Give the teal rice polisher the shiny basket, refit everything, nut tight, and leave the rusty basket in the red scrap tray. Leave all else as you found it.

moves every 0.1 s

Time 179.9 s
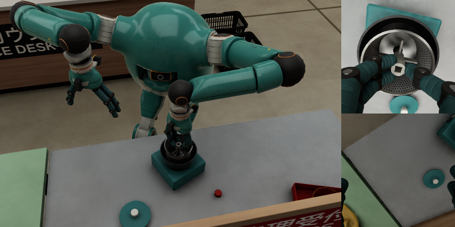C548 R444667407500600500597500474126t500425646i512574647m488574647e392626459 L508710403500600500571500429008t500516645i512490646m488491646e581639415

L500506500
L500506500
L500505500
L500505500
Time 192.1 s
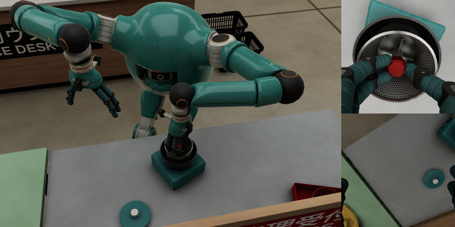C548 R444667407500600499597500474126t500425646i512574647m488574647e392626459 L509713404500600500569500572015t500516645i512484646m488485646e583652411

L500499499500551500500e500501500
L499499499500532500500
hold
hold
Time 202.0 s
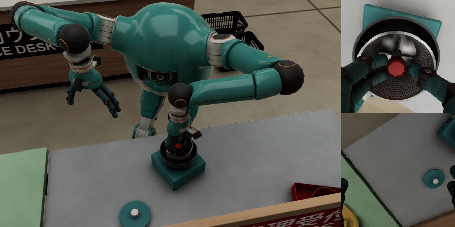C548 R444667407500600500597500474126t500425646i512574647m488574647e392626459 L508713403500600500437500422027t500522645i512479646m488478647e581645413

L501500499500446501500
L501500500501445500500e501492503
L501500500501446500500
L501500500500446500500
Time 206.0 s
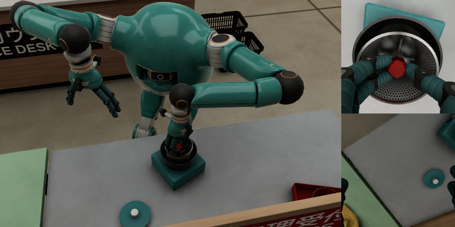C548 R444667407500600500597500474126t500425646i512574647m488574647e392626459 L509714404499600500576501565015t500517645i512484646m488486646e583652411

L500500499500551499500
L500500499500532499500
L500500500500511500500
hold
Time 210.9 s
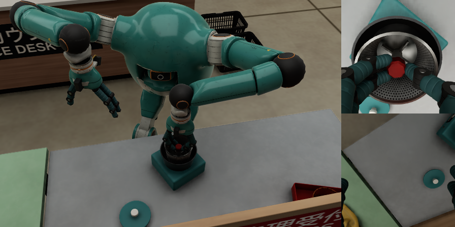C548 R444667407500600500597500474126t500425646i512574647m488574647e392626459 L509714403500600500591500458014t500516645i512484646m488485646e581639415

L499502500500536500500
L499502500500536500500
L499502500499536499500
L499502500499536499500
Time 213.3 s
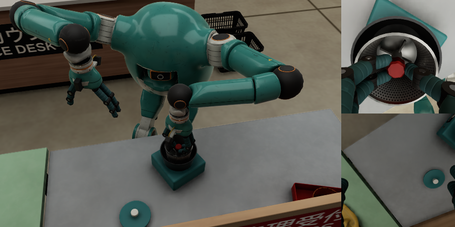C548 R443667407500600500597500474126t500425646i512574647m488574647e392626459 L508714404500600500416500554014t500515645i512484646m488485646e582648411

L501503500500537500500
L501503500500536500500
L501503500500536500500
L501503500499536500500e501502500
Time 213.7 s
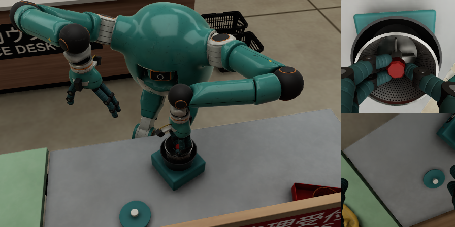C548 R444667407500600500597500474126t500425646i512574647m488574647e392626459 L508714404500600500456500590014t500515645i512484646m488485646e582649411

L501503500499536500500
L501503500500536499500
L501503499500535499500
L500500499500487501500e501499501
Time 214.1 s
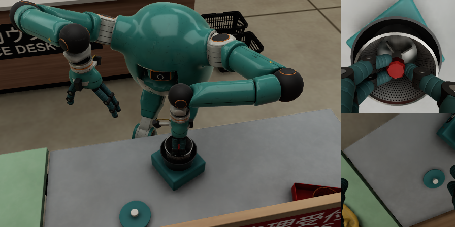C548 R443667407500600499597500474126t500425646i512574647m488574647e392626459 L509714404500600500508500600014t500515645i512484646m488485646e583650411

L500500499500473501500
hold
hold
hold
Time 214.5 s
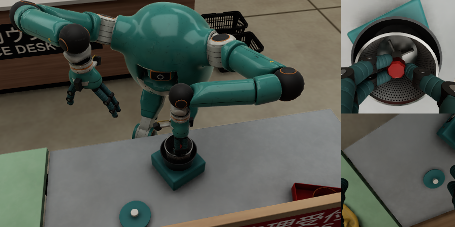C548 R443667407500600500597500474126t500425646i512574647m488574647e392626459 L508714404499600499484500599014t500515645i512485646m488484646e583650411

L500501500500506500500
L500502500500513500500
L501502499500516500500
L501503499500515500500t500481492i500514495m500515494
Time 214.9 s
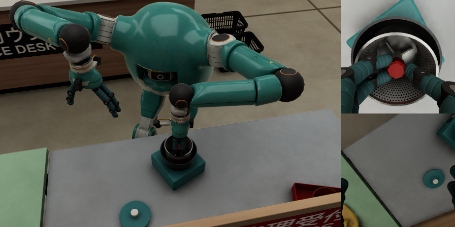C548 R444667407500600500597500474126t500425646i512574647m488574647e392626459 L509714404499600500503500600014t500515645i512485646m488485646e583650411

L501503499500509500500
L501503499500504500500
Li500514494
hold
L500500499500500500500
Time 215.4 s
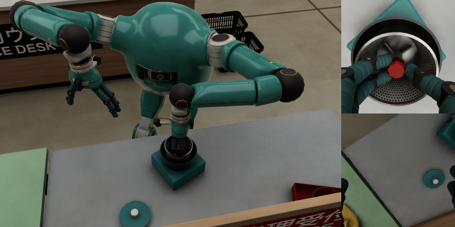C548 R443667407500600500597500474126t500425646i512574647m488574647e392626459 L509714404499600500508500600014t500516645i512485646m488485646e583651411

hold
hold
hold
L500500500500500500500
hold
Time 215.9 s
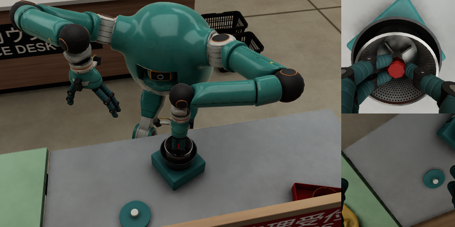C548 R443667407500600500597500474126t500425646i512574647m488574647e392626459 L509714404499600500507500600014t500516645i512485646m488485646e583651411

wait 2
Lt500482492i500513495m500513495
L500502500500502500500t500491497i500506498m500506498
L500503499t500501500i500499500m500500501
L500503499499502500500t500502500i500498500m500498500
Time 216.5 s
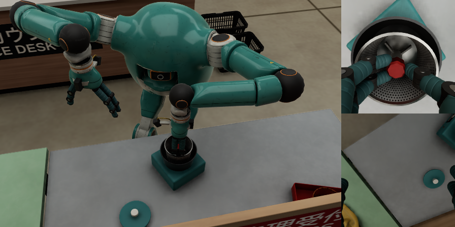C548 R444667407500600499597500474126t500425646i512574647m488574647e392626459 L509714404499600500508500600016t500516646i512484646m488484646e583651411

L500502500t500503500i500497500m500497500
L500500500t500503500i500496500m500496500
L500497500t500503500m500496500
L500493500
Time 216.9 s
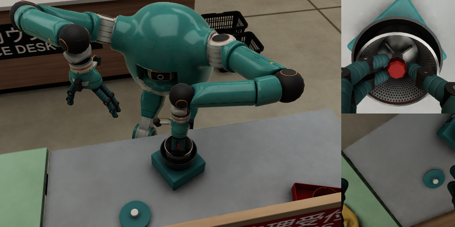C548 R443667407500600500597500474126t500425646i512574647m488574647e392626459 L509714404499600499509501600023t500520646i512480646m488481646e583651411

L500489500t500502500
L499482498
L496478495500499499500t500504500i500496501m500496501
L489481487t500507500i500493501m500493501
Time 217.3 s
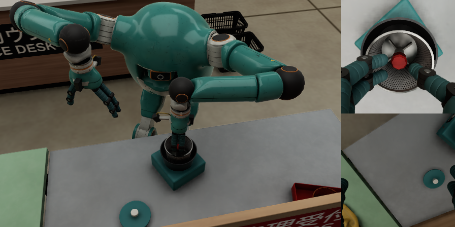C548 R444667407500600500597500474126t500425646i512574647m488574647e392626459 L508707403500600499508501600027t500523646i512479646m488479646e582648412

L482486477501499500500m500494500
L476493468501499500500i500496500e474497490
L472499463500498500500
L470506461m500499500
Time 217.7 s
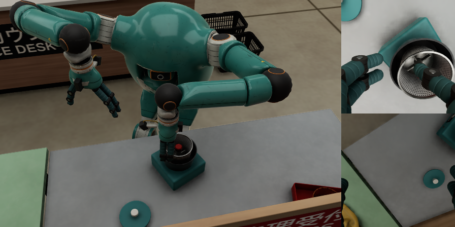C548 R444667407500600500597500474126t500425646i512574647m488574647e392626459 L498703390500600500506500600039t500529646i512473647m488473646e571647407

L471514462499499500500
L473523464499499500500
L474529467499499500500
L476532468500498500500
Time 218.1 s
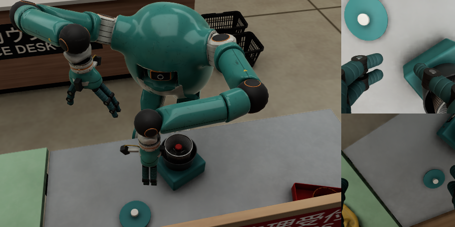C548 R444667407500600500597500474126t500425646i512574647m488574647e392626459 L486712374500600500505500600039t500529646i512473647m488473646e555654402

L477533469
L478531471499499501500
L480527474499499501500
L484522479499499500500
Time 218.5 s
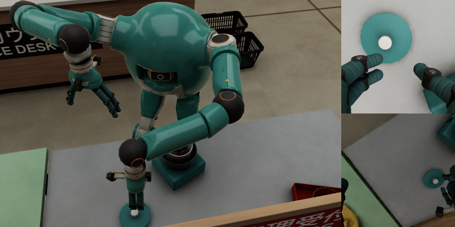C548 R444667407500600500597500474126t500425646i512574647m488574647e392626459 L477725361500600501503499600039t500529646i512473647m488473647e540663400

L488517485499499500500
L494509492499499500500
hold
hold
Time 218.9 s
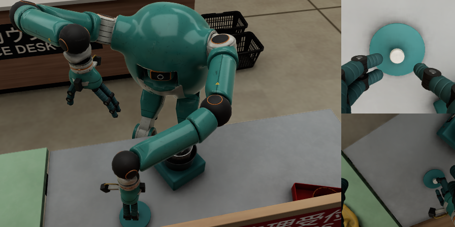C548 R444667407500600500597500474126t500425646i512574647m488574647e392626459 L474730357500600500502500600039t500529646i512473647m488473647e534666401

hold
L500508499
L499516499
L500520500
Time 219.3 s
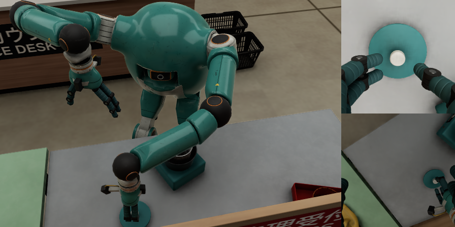C548 R444667407500600500597500474126t500425646i512574647m488574647e392626459 L474733357500600500502500600039t500529646i512473647m488473647e533668401

L500519500t500495500i500505500m500504500
L500516500t500487500i500512500m500512500
L500512500i500512500
L500506500t500495500i500504500m500505500
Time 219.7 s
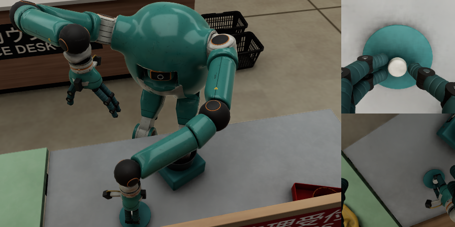C548 R443667407500600500597500474126t500425646i512574647m488574647e392626459 L474740357500600500502500600021t500519646i512481647m488481647e533672401

Lt500495498i500505499m500504499
Lt500491496i500508497m500506498
Lt500487495i500511496m500509497
hold
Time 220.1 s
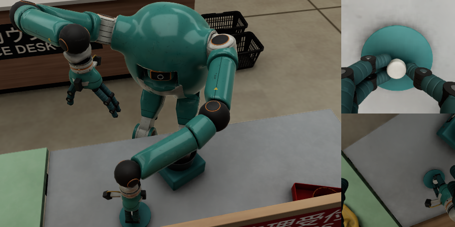C548 R443667407500600500597500474126t500425646i512574647m488574647e392626459 L474740357500600500502500600015t500516645i512483646m488484646e533672401

Lt500490497i500509497m500507498
L500498500t500491497
L501488501
L503476503
L508466510e517476499
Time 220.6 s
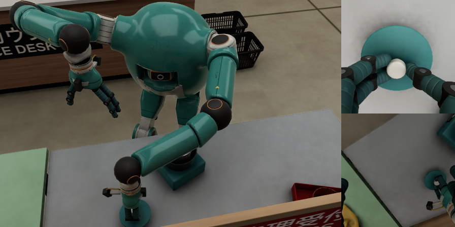C548 R443667407500600500597500474126t500425646i512574647m488574647e392626459 L474735358500600500502500600016t500516645i512483646m488484646e535669401

L513461517
L517459522t500490496
L519460524t500489496i500510497m500508497
L519461525t500487494i500511496m500509496
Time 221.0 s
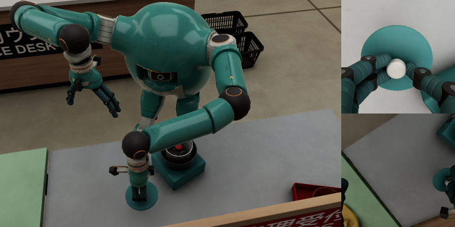C548 R444667407500600500597500474126t500425646i512574647m488574647e392626459 L481718366500600499501501600015t500516645i512484646m488484646e547658401

L519461526t500486494i500512496m500510496
L521462527
L522466529i500513496
L525477533e531484510
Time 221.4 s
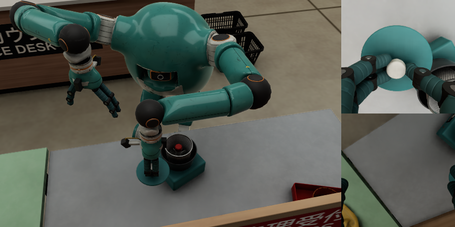C548 R443667407500600500597500474126t500425646i512574647m488574647e392626459 L490702379500600499501501600015t500516645i512484647m488485646e560649404

L528488536e535489511
L529495537e535493512
L527499536
L524501531
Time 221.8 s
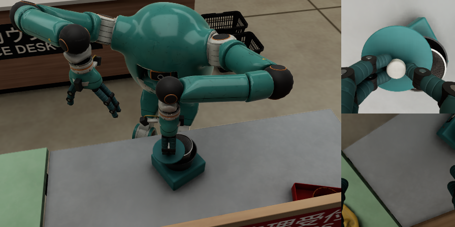C548 R444667407500600500597500474126t500425646i512574647m488574647e392626459 L502698395500600499501501600015t500516645i512484647m488485646e575645409

L520502526
L514508518
L508511511t500489496i500511496m500509497
L503508505t500491497i500509497m500507498
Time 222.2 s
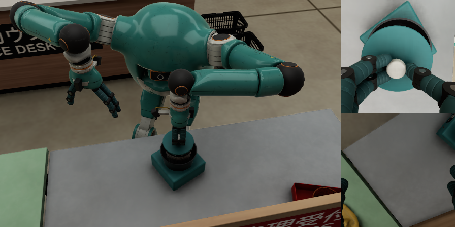C548 R444667407500600500597500474126t500425646i512574647m488574647e392626459 L508701404500600500501500600015t500516645i512484647m488485646e582646412

L501503501
hold
L500500500
hold
L499501500
L500503501
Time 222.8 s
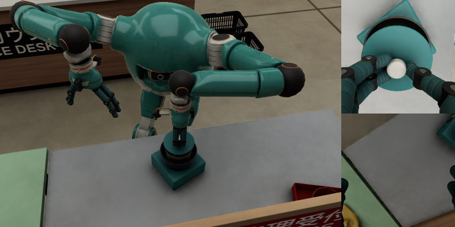C548 R444667407500600500597500474126t500425646i512574647m488574647e392626459 L509702404500600500501500600015t500516645i512484647m488485646e582646412

L500504501
L500505500
L500505500
L500505500
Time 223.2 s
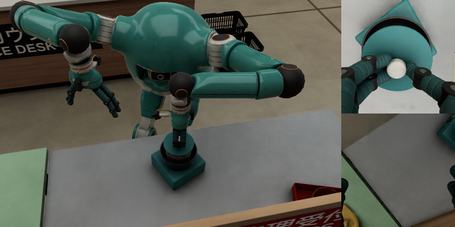C548 R444667407500600500597500474126t500425646i512574647m488574647e392626459 L509704404500600500501500600015t500516645i512484647m488485646e583647412

L500505500
L500505500
L500505500
L500500500t500489496i500510496m500508497
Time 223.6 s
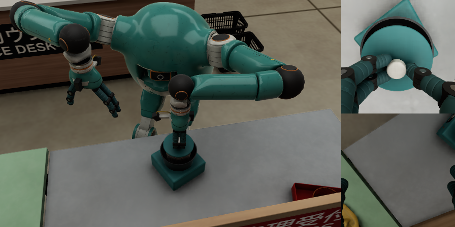C548 R444667407500600500597500474126t500425646i512574647m488574647e392626459 L509706404500600500501500600015t500516645i512484647m488485646e583648412

Lt500488495i500511496
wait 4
Lt500490497i500509497m500507498
Lt500496499i500504499m500503499
Lt500501500i500499500m500499500
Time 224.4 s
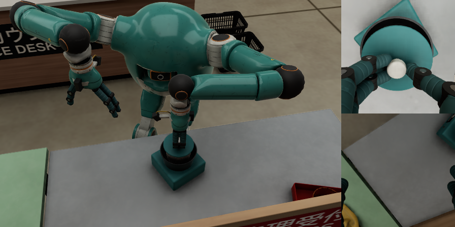C548 R444667407500600500597500474126t500425646i512574647m488574647e392626459 L509705404500600500501500600016t500517646i512484647m488484646e583648412

L500499500t500502500i500498500m500498500
L500498500t500503500i500497500m500497500
L500496500t500504500i500496500m500496500
L500493500t500510500i500490500m500490500
